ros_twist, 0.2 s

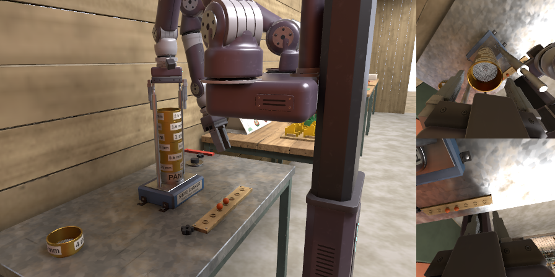R 246 -133 918, -38 0 -93, -1 -100 0, 32. L 379 -1 1075, 0 0 -100, -82 -57 0, 94. Base. Camera -226 785 1210, 49 -84 -24, -87 -50 -2

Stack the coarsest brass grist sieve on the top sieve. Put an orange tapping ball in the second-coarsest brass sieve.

right_twist: {linear: {x: 0.000, y: 0.000, z: 0.000}, angular: {x: 0.00, y: 0.00, z: 0.00}}
right_gripper: {position: 0.032}
left_twist: {linear: {x: -0.184, y: 0.015, z: 0.052}, angular: {x: 0.00, y: 0.00, z: 0.00}}
left_gripper: {position: 0.094}
cmd_vel: {linear: {x: 0.000, y: 0.000}, angular: {z: 0.00}}
